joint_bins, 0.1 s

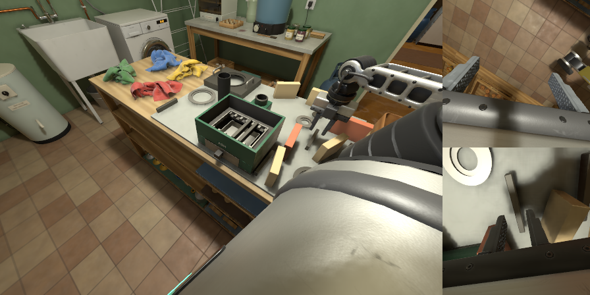R joints 106 117 -111 102 -98 84 -117, 211 -583 78, 0 0 -100, -97 -23 0, 32. L joints -18 139 28 119 121 -60 166, 406 238 289, 26 0 -97, -84 -50 -23, 110. Torso joints 404. Base. Head -38 50. Camera 100 -48 473, 50 -40 -76, -62 -78 0

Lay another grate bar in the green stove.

127 127 124 125 128 123 127 73 128 128 128 128 128 128 128 255 128 128 128 128 128 128
